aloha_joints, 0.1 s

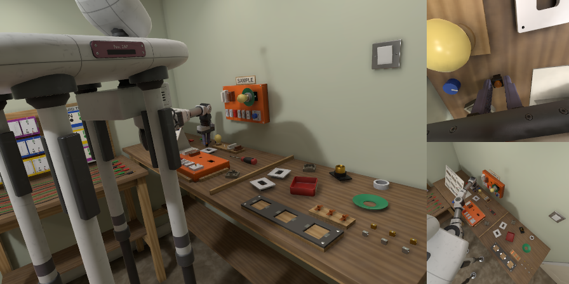R joints -37 88 89 34 100 86 -71, 915 277 28, 4 14 -99, -96 27 0, 22. Torso joints 645. Base. Camera -395 -673 465, 80 54 -26, 53 -84 -13
[-0.646, 1.529, 1.559, 0.585, 1.741, 1.494, -1.245, 0.20, 0.645, 0.000, 0.000, 0.000]

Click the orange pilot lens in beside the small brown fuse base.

[-0.648, 1.529, 1.559, 0.588, 1.741, 1.494, -1.246, 0.00, 0.645, 0.000, 0.000, 0.000]
